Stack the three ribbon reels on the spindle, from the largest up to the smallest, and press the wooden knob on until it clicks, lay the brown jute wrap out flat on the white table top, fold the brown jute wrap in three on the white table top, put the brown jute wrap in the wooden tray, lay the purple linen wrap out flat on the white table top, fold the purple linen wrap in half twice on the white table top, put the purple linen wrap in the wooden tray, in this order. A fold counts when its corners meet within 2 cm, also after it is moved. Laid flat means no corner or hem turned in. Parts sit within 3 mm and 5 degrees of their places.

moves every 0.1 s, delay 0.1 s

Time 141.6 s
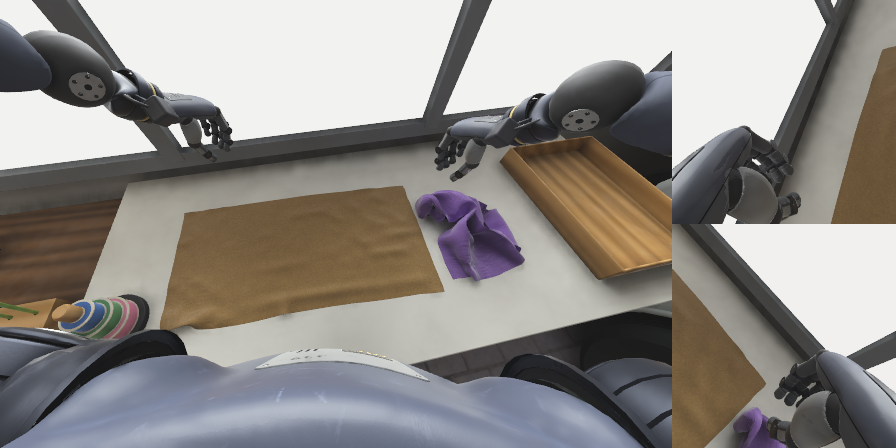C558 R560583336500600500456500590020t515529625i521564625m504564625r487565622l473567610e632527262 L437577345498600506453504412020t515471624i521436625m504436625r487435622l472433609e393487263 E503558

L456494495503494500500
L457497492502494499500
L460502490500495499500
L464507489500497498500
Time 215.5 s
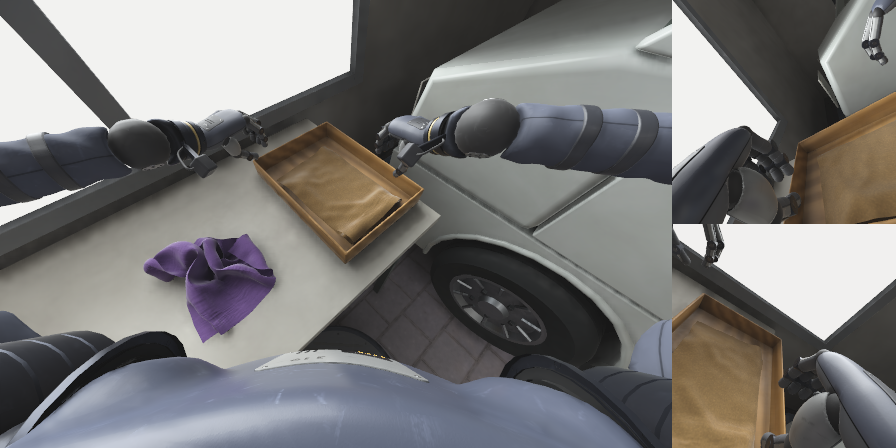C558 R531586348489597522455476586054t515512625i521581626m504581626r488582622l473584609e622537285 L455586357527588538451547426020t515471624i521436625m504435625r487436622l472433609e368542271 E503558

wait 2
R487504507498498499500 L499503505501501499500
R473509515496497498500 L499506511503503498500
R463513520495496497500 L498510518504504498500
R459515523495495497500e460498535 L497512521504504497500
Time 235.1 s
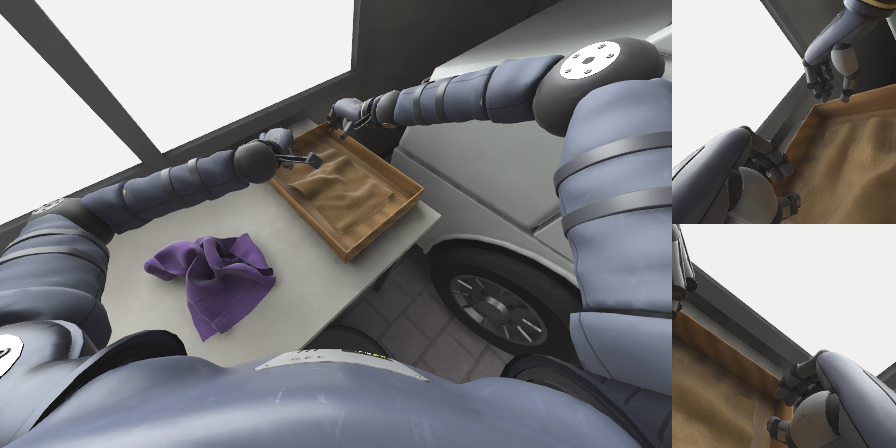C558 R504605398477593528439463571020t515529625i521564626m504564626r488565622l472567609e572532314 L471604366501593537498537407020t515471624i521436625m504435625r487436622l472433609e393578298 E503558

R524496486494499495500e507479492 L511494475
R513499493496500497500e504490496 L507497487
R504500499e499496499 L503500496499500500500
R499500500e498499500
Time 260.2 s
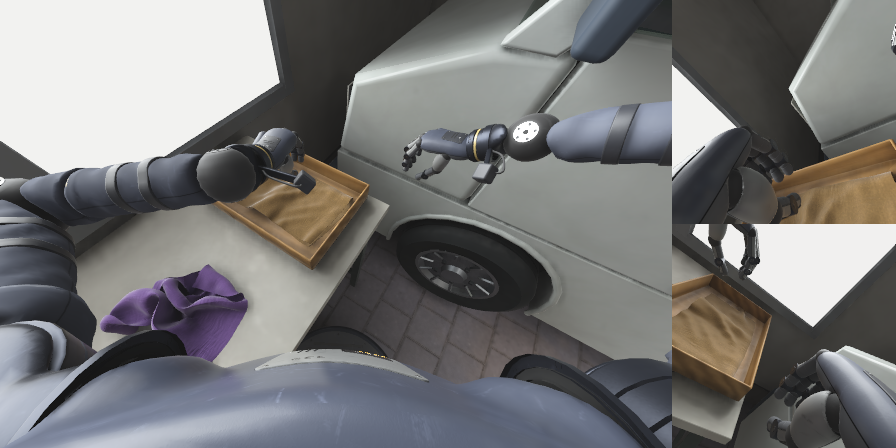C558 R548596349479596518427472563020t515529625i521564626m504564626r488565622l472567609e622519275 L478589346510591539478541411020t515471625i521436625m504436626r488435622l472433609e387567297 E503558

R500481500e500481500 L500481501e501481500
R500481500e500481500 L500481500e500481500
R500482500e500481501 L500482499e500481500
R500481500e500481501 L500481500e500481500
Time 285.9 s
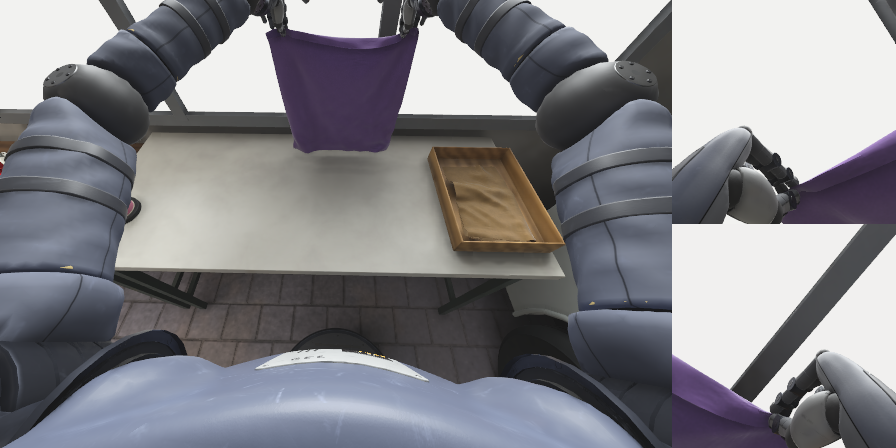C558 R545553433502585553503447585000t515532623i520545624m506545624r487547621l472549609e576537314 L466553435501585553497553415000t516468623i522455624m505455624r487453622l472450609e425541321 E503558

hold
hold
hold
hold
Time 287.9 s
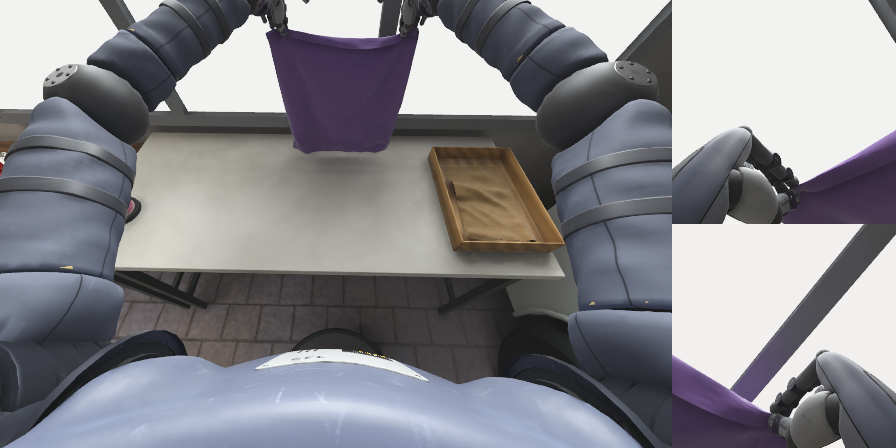C558 R545553433502585553503447585000t515532623i520545624m506545624r487547621l472549609e576537314 L466553435501585553497553415000t516468623i522455624m505455624r487453622l472450609e425541321 E503558

hold
hold
hold
hold
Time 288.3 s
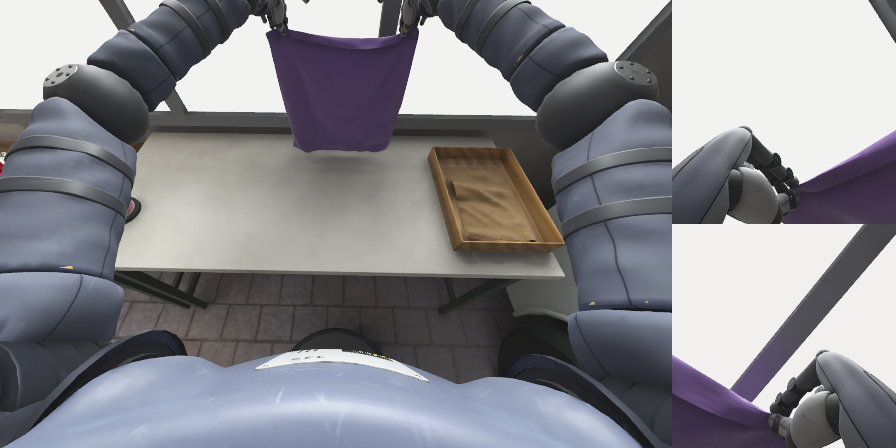C558 R545553433502585553503447585000t515532623i520545624m506545624r487547621l472549609e576537314 L466553435501585553497553415000t516468623i522455624m505455624r487453622l472450609e425541321 E503558

hold
hold
hold
hold
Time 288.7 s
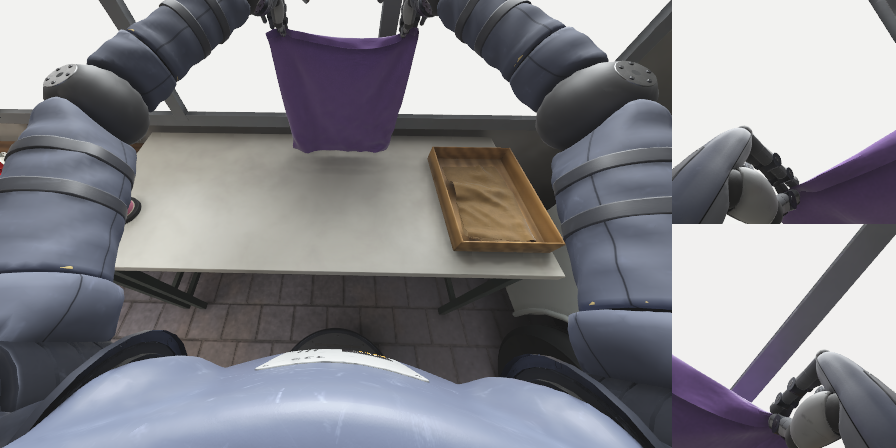C558 R545553433502585553503447585000t515532623i520545624m506545624r487547621l472549609e576537314 L466553435501585553497553415000t516468623i522455624m505455624r487453622l472450609e425541321 E503558

R500510487499500500500 L500510487499500500500
R499522473497500500500 L499522473497500500500
R500530465496500500500 L499530465496500500500
R499532462495500500500 L499532462495500500500
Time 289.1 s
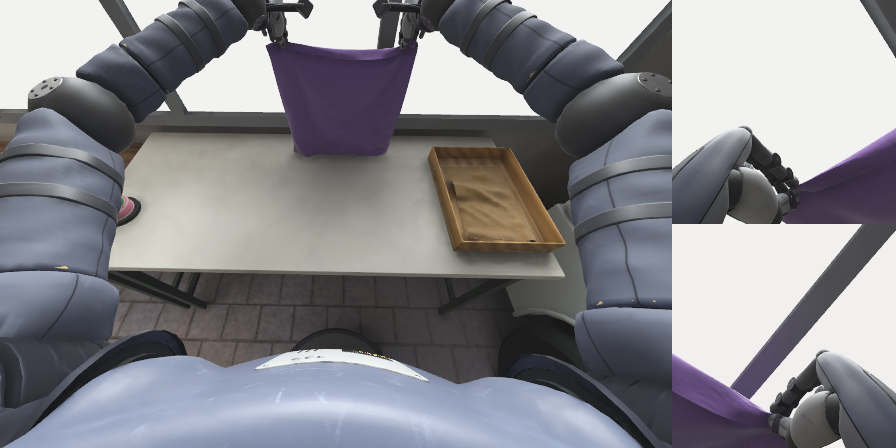C558 R544559425502586551503449586000t515532623i520545624m506545624r487547621l472549609e584539312 L466560428501586551497551414000t516468623i522455624m505455624r487453622l472450609e418543319 E503558

R499536462493500500500e529509487 L499536462493500500500e472511489
R498537464493500501500 L499537464492500500500
R499538464492500501500 L499537464492500500500
R499537464492499500500 L499538464492500500500
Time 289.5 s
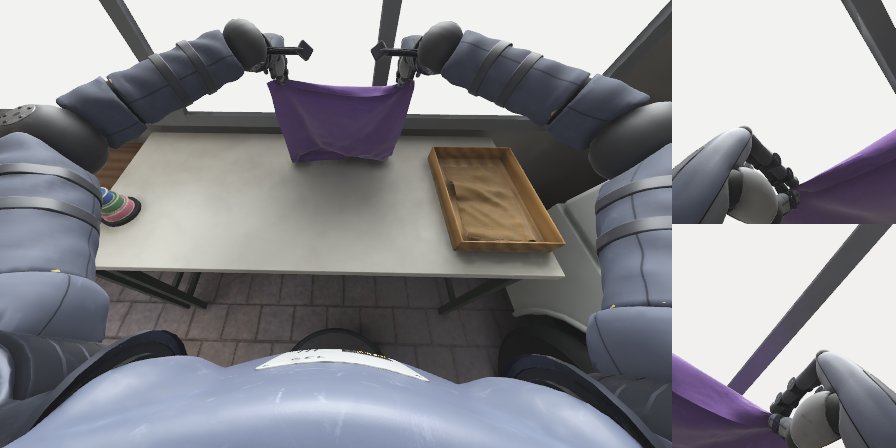C558 R544575409501590543503457590000t515532623i520545624m506546625r487547621l472549609e597544307 L466575411501590543498543410000t516468623i522455624m505455624r487453622l472450609e406549314 E503558

R499537464492499500500 L499537464492500500500e483509489
R499537464492500500500 L499537464492500500500
R499537464493500500500e514510490 L499537464493500500500
R499537464493500500500e513509490 L499537464493500500500
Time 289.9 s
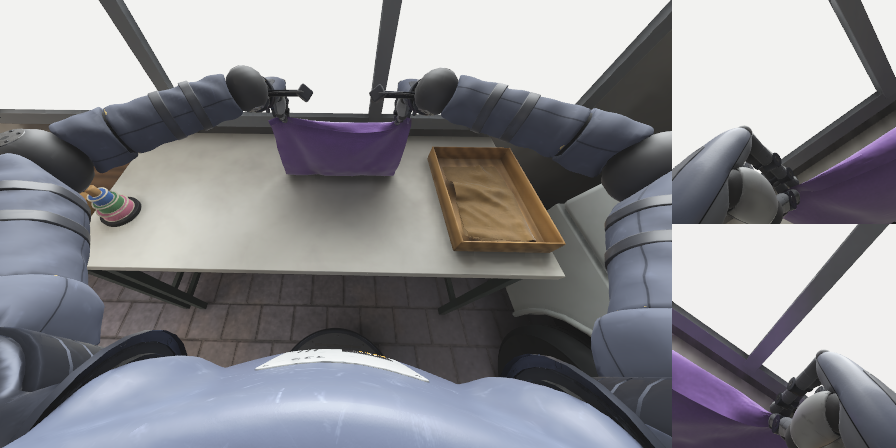C558 R543592392501595532503468595000t515533623i520545624m506546625r487547621l472549609e604550302 L465592395501595532498532405000t516468623i522455624m505455625r487453622l472450609e399554309 E503558

R499536464493499500500 L499537465493501501500
R499537464493499500500 L499536465493502501500
R499538464493498500500 L499537464493502500500
R499537465494497500500 L499537464494502500500
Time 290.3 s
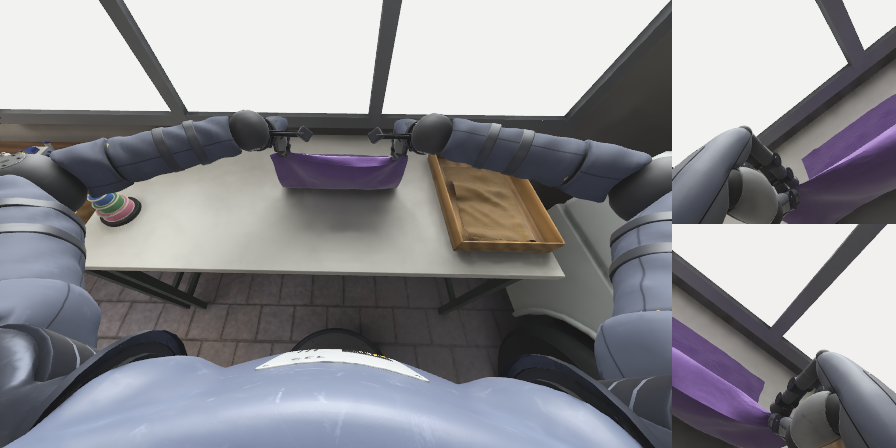C558 R543608376501597523502477597000t515533623i520545624m506546625r487547621l472549609e610556298 L465608379501597523496523403000t516468623i522454624m505455625r487453622l472450609e393560304 E503558

R499537465494498500500e508512490 L499538465494503501500e492511490
R499537464494498500500e507511491 L499537465494503501500e493510490
R499537464494498500500 L499537464494502500500e492511489
R499537464494497500500 L499537463494502500500
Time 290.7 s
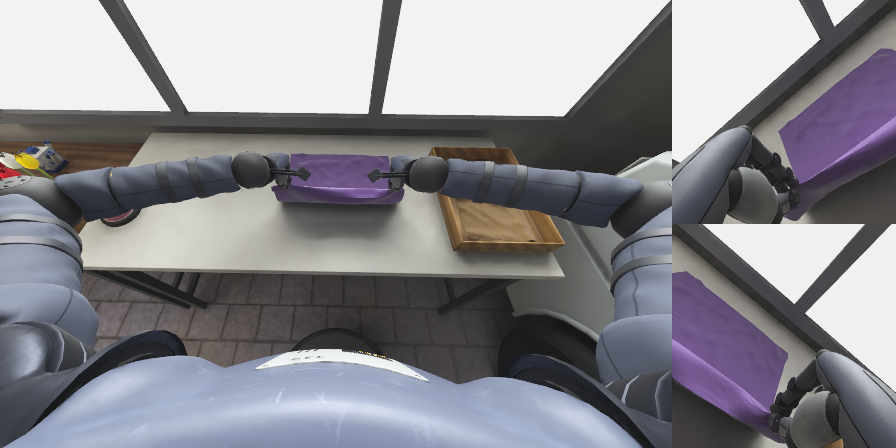C558 R542625360500599514498486599000t515533623i520545624m506546625r487547621l472549609e613562293 L464625362500599514492514401000t516468623i522454624m505455625r487453622l472450609e389566299 E503558

R499535463494497500500 L499535463494503500500
R499532461494497500500 L499532461494503501500
R498526456494496499500e508510488 L499526457494504501500
R499519454495495499500e509506487 L498520454495506501500
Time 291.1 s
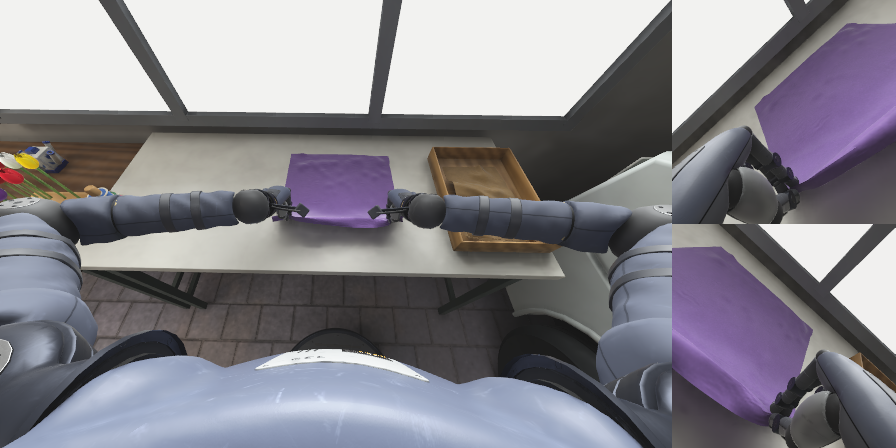C558 R542640342500600505493495600000t515533623i520545624m506546625r487547621l472549609e616569288 L464640345500600505488505401000t516467623i522454624m505455625r487453622l472450609e386572293 E503558

R499515459496494500500t503525490e508506487 L498515458496506500500
R499515468497495500500e506506490 L499514468497505500500
R499516488 L500516488
R500517506499499500500 L500518507
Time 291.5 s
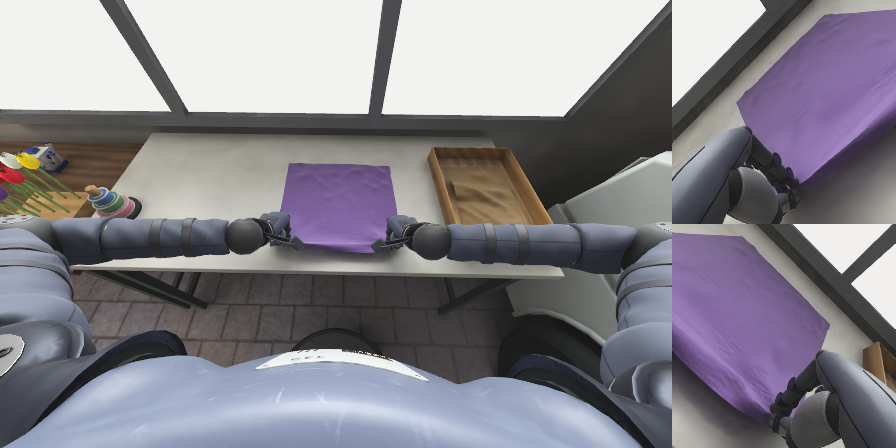C558 R541647327500600500486500599000t515533623i520545624m506546625r487547621l472549609e619572283 L463647329500600500480500402000t516467623i522454624m505455625r487453622l472450609e382575288 E503558

R501516515 L501517515
R500514516 L501513515
R500507509 L500508509
R500502502 Lm500507496
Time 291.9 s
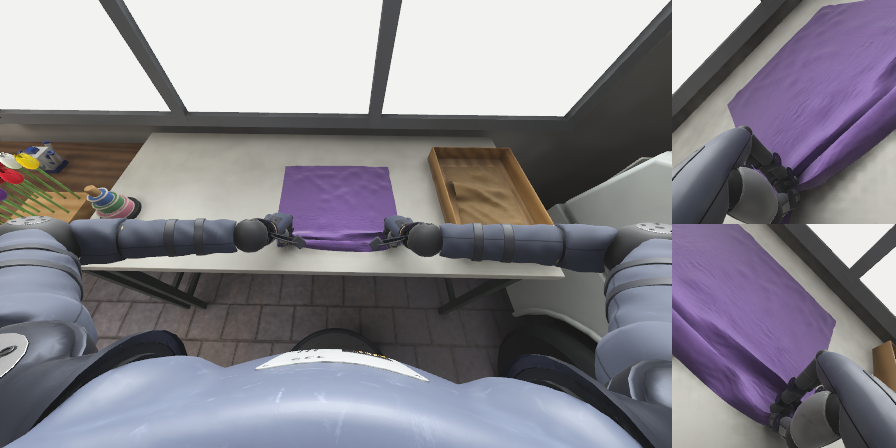C558 R541654332500600500486500599000t515533623i520545624m506546625r487547621l472549609e617575284 L463654334500600500480500402000t516467623i522454624m505454625r487453622l472450609e385577289 E503558

hold
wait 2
Rr500501500 Lm500506496
Rt502516494i500497498m498501498r499507501l498506501 Lt501484495i498504498m499498499r499493501l499494502
Rt501499499i501516502m498516501r499517502l498519501 Lt500501500i500486502m498481502r499483501l498484502
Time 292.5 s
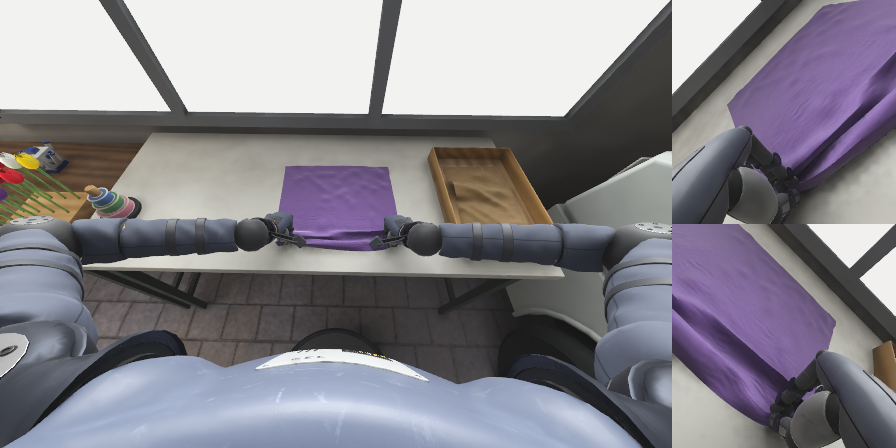C558 R541654332500600500486500599000t515533623i520545624m506546625r487547621l472549609e617575284 L463654335500600500480500402000t516467623i522454624m505454625r487453622l472450609e385578289 E503558

Rt500486501i501527502m498524502r500527502l500526500 Lt499514501i500474501m499473500r499475500l500477501
R501500501t500482502i500526501m499526501r500518500 Lt500518502i500475501m500476500r500481500l502478499
Rt500485502i500518500m500515500r501509498 Lt500515501i500481499m500486499r501491499
Rm500507499r501505498l501505499 Lt500506500r501494499
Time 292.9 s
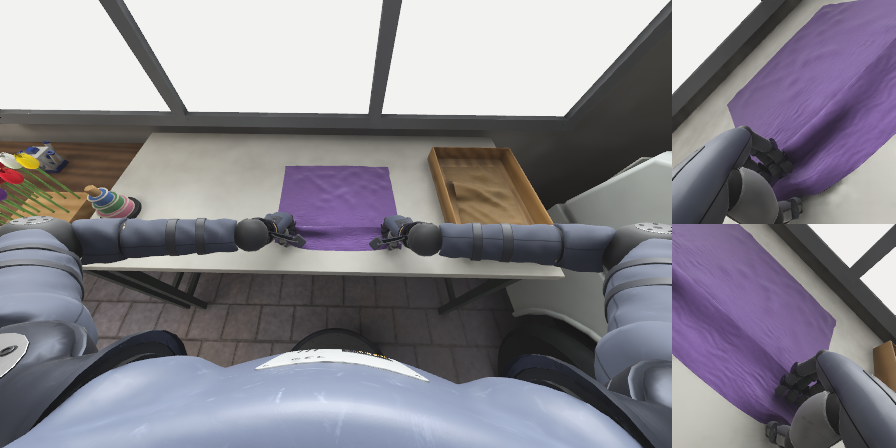C558 R542654332500600500486500599036t515521624i521571626m504572626r487571623l472575610e617575284 L463654335500600500480500402036t515479624i521429626m504428625r486429623l472426610e385578289 E503558

Rt500499500i500502500 Lt500501500i500497500
Rr500504500
hold
hold
hold
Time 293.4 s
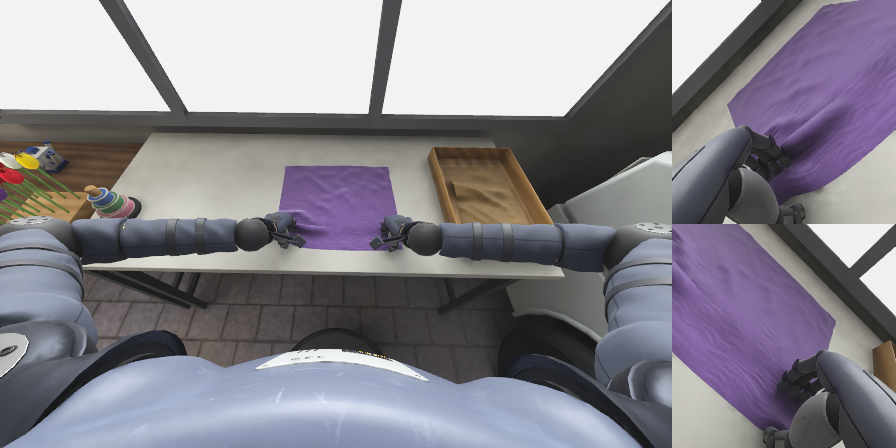C558 R542654332500600500486500599042t515518624i521575626m504575625r487576621l473578609e617575284 L463654335500600500480500402042t515482624i521424626m504425625r487424622l473422609e385578289 E503558

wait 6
R500498500 L500497500
R500485500 L500485500
R500472500e505485502 L500472500e495485502
R500469499e505483502 L500469499e494483502
R500473499e505486501 L500473499e496487501
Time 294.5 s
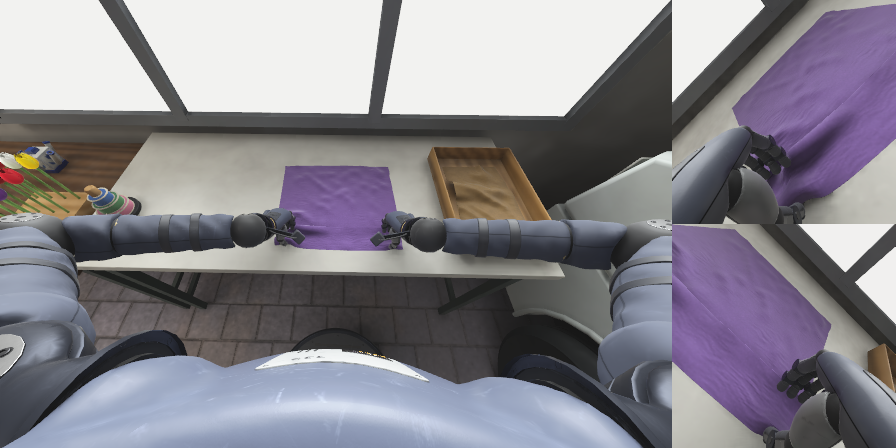C558 R541648332500600500486500599042t515518624i521575626m504575625r487576621l473578609e618572284 L463648335500600500480500402042t515482624i521424626m504425625r487424622l473422609e384574289 E503558

R500484500 L500484500e498492501
L500495500
R500500500
hold
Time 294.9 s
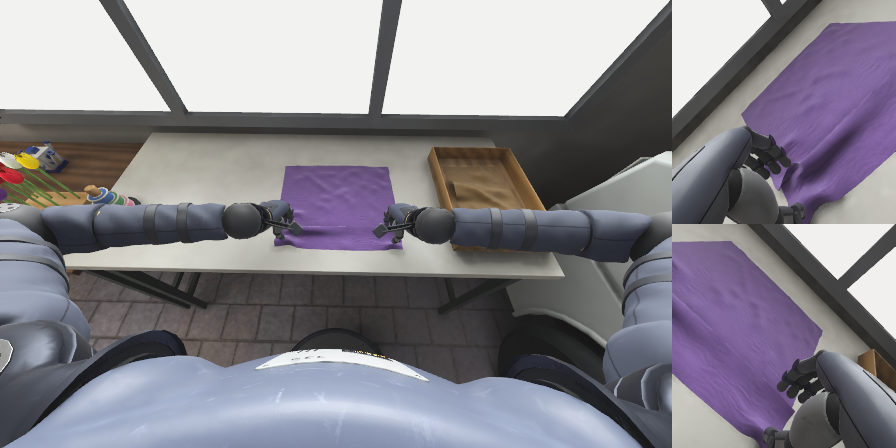C558 R542640332500600500486500599042t515518624i521575626m504575625r487576621l473578609e620568285 L463640335500600500480500402042t515482624i521424626m504425625r487424622l473422609e382571290 E503558

R501501499501500500500t500505500i500495500m500496500r500496500l500495500 L499501500501500500500t500495500i500505500m500504500r500504500l500503500
R510504499506500501500t500511500i500494500m500489500r500489500l500489500 L492504499506500499500t500489500i500511500m500511500r500511500l500510500
R518509499511500501500i500494500l500493500 L486509498511500498500t500492499i500504499m500501500r500506500l500506500
R518520498511500501500t500504500i500493500m500495500r500495500l500495500 L487520497510500498500t500498500i500503500m500502500r500502500l500501500
